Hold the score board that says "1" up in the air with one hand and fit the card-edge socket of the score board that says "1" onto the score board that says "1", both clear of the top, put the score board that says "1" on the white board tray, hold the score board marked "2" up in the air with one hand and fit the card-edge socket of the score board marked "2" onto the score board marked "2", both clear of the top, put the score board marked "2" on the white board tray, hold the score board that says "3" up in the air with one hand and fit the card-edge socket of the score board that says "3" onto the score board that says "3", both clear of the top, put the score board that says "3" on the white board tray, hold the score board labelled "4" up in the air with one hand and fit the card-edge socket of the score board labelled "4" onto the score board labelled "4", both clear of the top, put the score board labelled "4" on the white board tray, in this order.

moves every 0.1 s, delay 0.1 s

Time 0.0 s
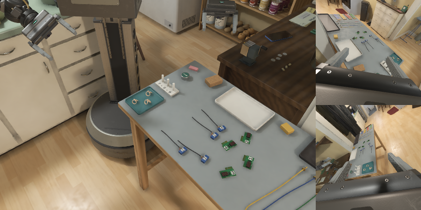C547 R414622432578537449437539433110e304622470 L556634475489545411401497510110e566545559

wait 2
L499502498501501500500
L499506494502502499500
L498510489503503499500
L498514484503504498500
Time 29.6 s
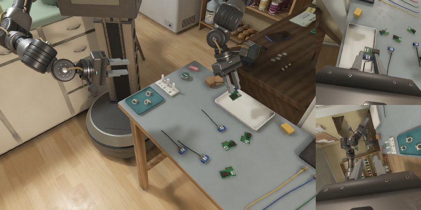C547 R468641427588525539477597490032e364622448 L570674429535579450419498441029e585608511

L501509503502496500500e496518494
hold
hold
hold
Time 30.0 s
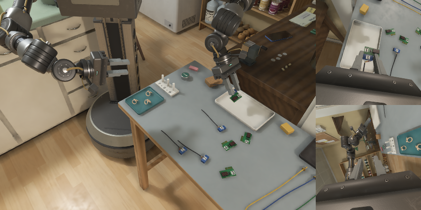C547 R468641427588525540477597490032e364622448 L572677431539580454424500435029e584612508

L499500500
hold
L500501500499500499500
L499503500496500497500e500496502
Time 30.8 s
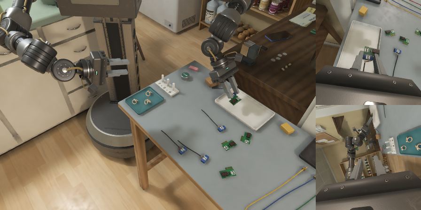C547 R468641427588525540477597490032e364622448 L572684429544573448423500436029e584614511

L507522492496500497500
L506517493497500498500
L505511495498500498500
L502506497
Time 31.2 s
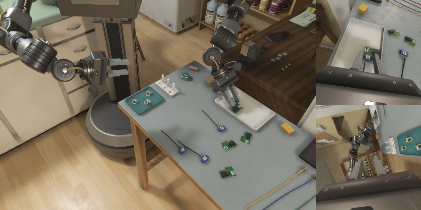C547 R468641427588525540477597490032e364622448 L575691426547569445424500435029e584618513

L501503499499500499500
hold
hold
hold
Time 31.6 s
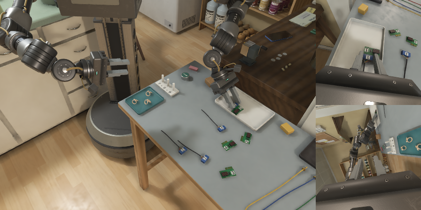C547 R468641427588525540477597490032e364622448 L575692426548568445424500435029e583619514

L499500500500500500514
hold
hold
hold
L500499500
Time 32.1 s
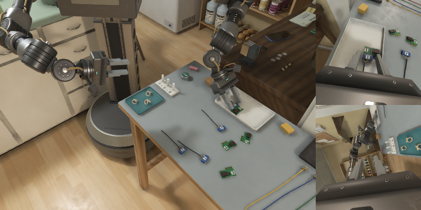C547 R468641427588525540477597490032e364622448 L575692426548568445424501435043e583619514

L500491500
L500481499
L505473490499498500500
L512471480499496499500
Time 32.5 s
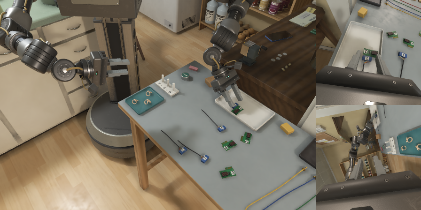C547 R468641427588525540477597490032e364622448 L575686425548568444424500435043e584616512

L519474467498492498500
L523478457498490497500
L523484450498489496500
L521487447498488496500
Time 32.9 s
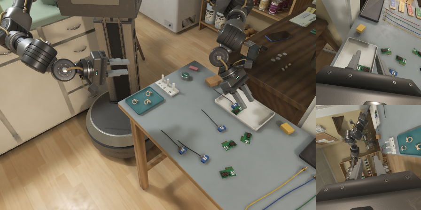C547 R468641427588525539477597490032e364622448 L583677412555565448431500427043e580626505

L513497448497487495500
L503507452497486495500
L489518467497486495500
L479522483496487495500
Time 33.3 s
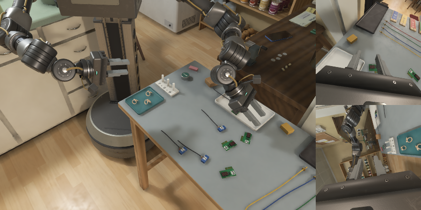C547 R468641427588525539477597490032e364622448 L587677392567561457446501416043e569635487

L479521493497490496500
L485514493498493497500
L492506494499496498500
L497502497499498499500
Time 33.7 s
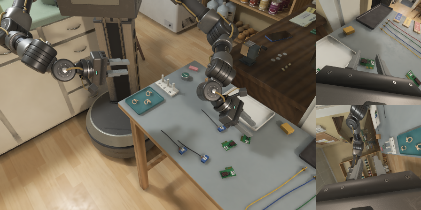C547 R468641427588525540477597490032e364622448 L579685387575556465457501409043e560640477

hold
L500500500
hold
L500501500500500500513
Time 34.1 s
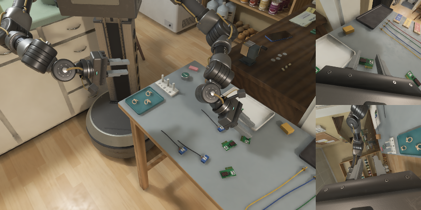C547 R468641427588525540477597490032e364622448 L579685387576555465458500409043e560640476

L500503500
L500505499
L499508499
L499512499
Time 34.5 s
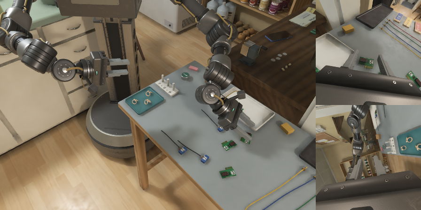C547 R468641427588525540477597490032e364622448 L579687387576555465458500409056e559640476

L499514500
L500514500
L500511500
L500508500
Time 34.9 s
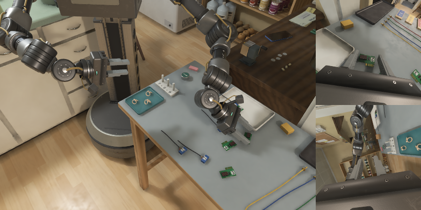C547 R468641427588525540477597490032e364622448 L579692387576555465458500409056e559640475

L499505500
L499503500
hold
hold
L500501500500500500460
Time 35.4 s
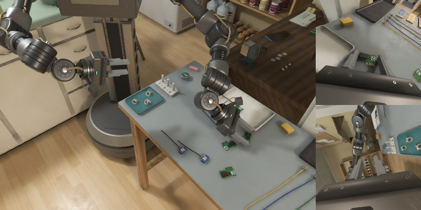C547 R468641427588525540477597490032e364622448 L579694387576555465458500409056e559640475

L500501500500500500460
L500501500500500500460
L500501500501500500490
L500501500500500500490
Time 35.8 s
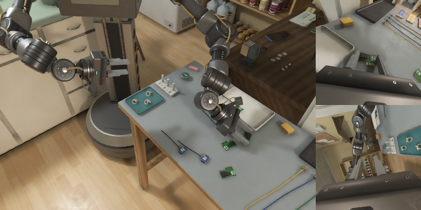C547 R468641427588525540477597490032e364622448 L579694387576555465458500409049e559640475

L500501500500500500490
L500500500
L500492500500501501500
L499481499500503500500
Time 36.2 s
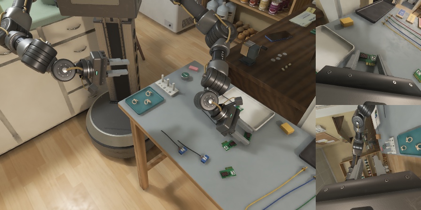C547 R468641427588525540477597490032e364622448 L579693387576555465458500409049e559640475

L496468495499508500500
L489460492498513500500
L482455490498516500500
L475454490497519500500
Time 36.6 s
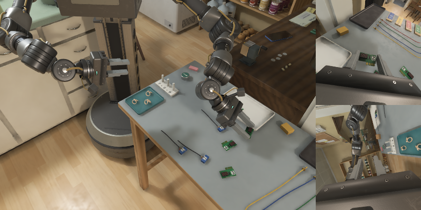C547 R468641427588525540477597490032e364622448 L575678384569554452444498417049e564636479

L470456493497520500500
L466459497497521500500
L463464501497520500500
L461468505497520500500
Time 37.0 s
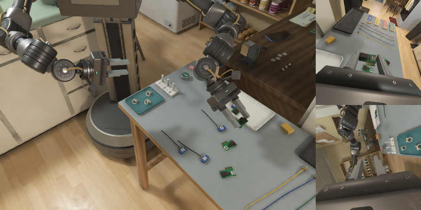C547 R468641427588525540477597490032e364622448 L564663382555552435426496433049e568632482

L460474509497521501500
L459477512498521501500
L459480514498521501500
L460483516497521500500
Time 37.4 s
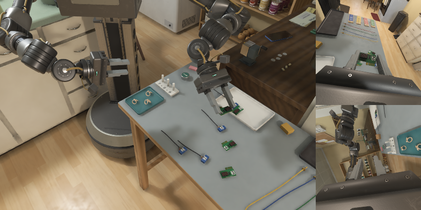C547 R468641427588525540477597490032e364622448 L546652387532549419409493460049e573627488

L461486517497521500500
L461488519497521500500
L461490520497521501500
L462491520497521501500
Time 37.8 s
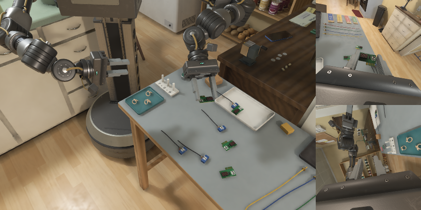C547 R468641427588525540477597490032e364622448 L533647394511546412402493484049e578622494

L463492521497521501500
L464494521497521501500
L465495522497521500500
L466495522497521500500
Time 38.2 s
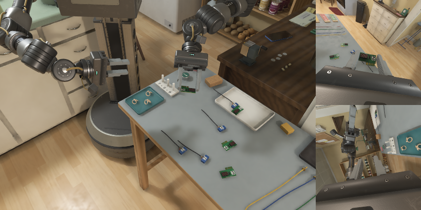C547 R468641427588525540477597490032e364622448 L516644404482542411402492516049e583614504

L467496522497521501500
L467497522497521501500
L467498522497521501500
L468498522497521500500
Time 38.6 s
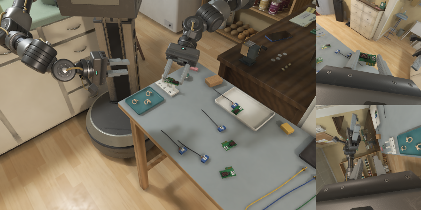C547 R468641427588525540477597490032e364622448 L505643412460539417409493540049e584609507

L469499522497521500500
L469499522497521500500
L469499522497521501500
L469499521497521501500
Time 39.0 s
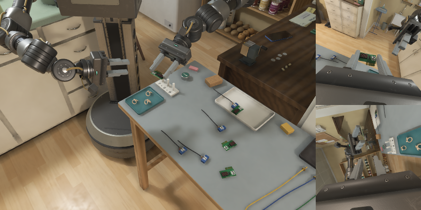C547 R468641427588525540477597490032e364622448 L492643420438536430424495565049e585608508

L470499519497521500500
L470499517497520500500
L472499514498518500500
L475499510499516500500
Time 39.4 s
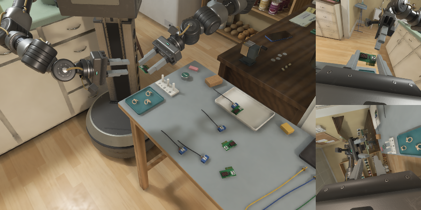C547 R468641427588525540477597490032e364622448 L480642428421533449445498584049e583614506

L480497504499512500500
L484497500499508500500
L490497498499504500500
hold
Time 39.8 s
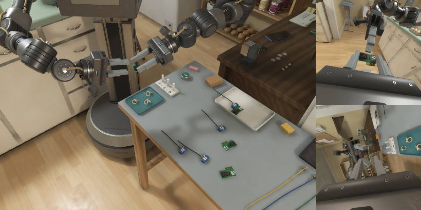C547 R468641427588525540477597490032e364622448 L473642430414532461458499591049e579622500

hold
hold
L498499499
L494498498
L490497496
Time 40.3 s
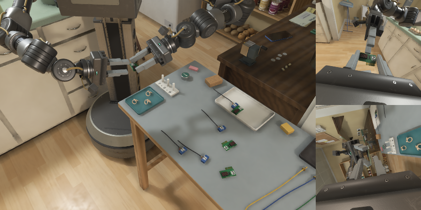C547 R468641427588525540477597490032e364622448 L472641429414532461459500591049e579624498

L488496495499500500500
L489495495
L490496495
hold
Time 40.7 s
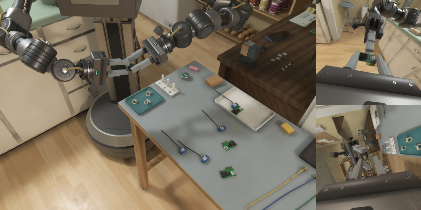C547 R468641427588525540477597490032e364622448 L468640427414532461459500591049e575628493

hold
hold
R500500500500500500468
hold
hold
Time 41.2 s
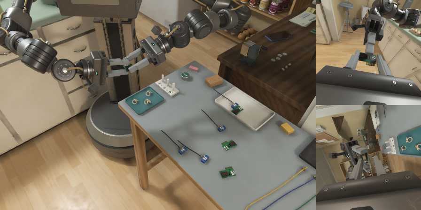C547 R468641427588525540477597490032e364622448 L467639427414532461459500591049e575628493

hold
hold
hold
hold
hold
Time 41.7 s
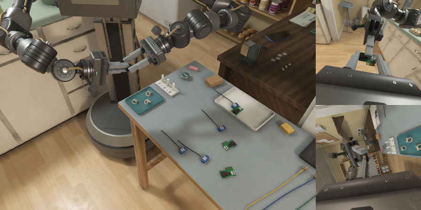C547 R468641427588525540477597490006e364622448 L467639427414532461459500591049e575628493

L499499500500500500521
hold
hold
hold
hold
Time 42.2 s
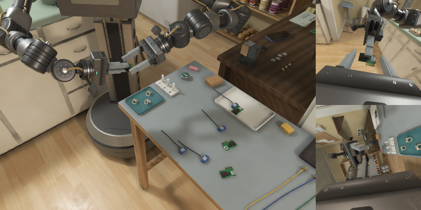C547 R468641427588525540477597490006e364622448 L467639427414532461459500591070e575628492

hold
L505502503
L514504507
L522506504500496500500
R500499501 L525508494501490500500
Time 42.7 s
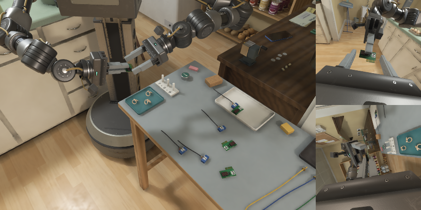C547 R468641427588525540477597490006e364622448 L470640428414532461459500591070e576627495

L524509482503485499500
L522509470503482499500
L520508463503480499500
L518508461503479499500
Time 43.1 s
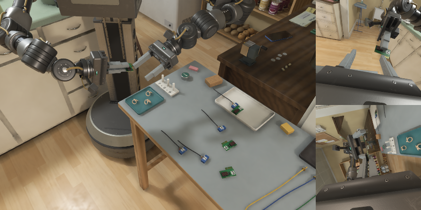C547 R468641427588525539477597490006e364622448 L479644420424534445441498581071e579623500

L517508461503479499500
L516508461503479499500
L516509460504479499500
L515508461504479499500
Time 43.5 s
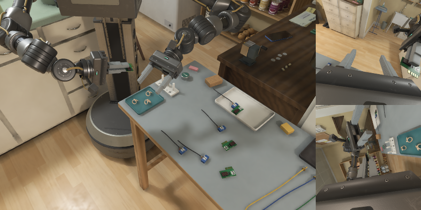C547 R468641427588525540477597490006e364622448 L486647404443538427420495560070e575630495

L516509461503479499500
L516509462503479499500
L516510462503479499500
L516510463503479499500
